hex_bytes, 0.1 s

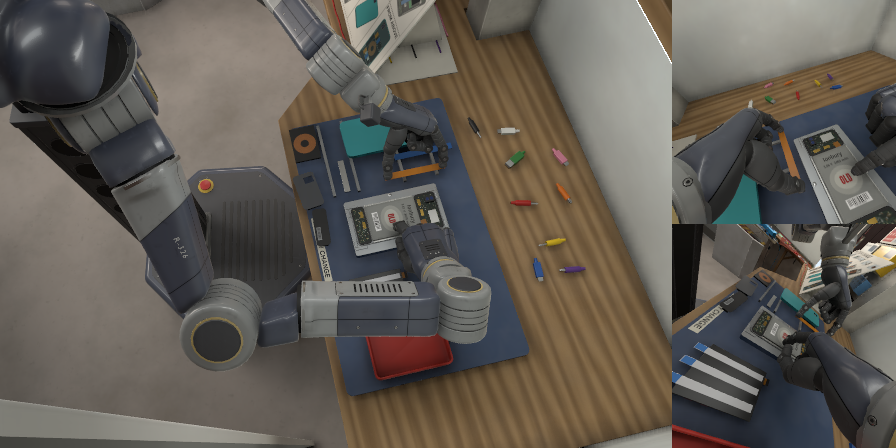R 95 891 289, -2 100 9, -17 -9 98, 0, tips 33 78 95, 29 110 121, 5 40 64, -10 38 58, -22 37 54. L 108 866 451, 10 88 -46, -98 0 -22, 58, tips 15 4 124, 15 -94 126, 6 -45 62, -10 -43 56, -22 -41 51. Base. Camera 920, -3 93 37, 100 4 0

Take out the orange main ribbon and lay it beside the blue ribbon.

800800800800800800FFF80080080080080080080080080080080080080080080079778B8088008008008C1800800800800800800800800800800800800800800800800800800
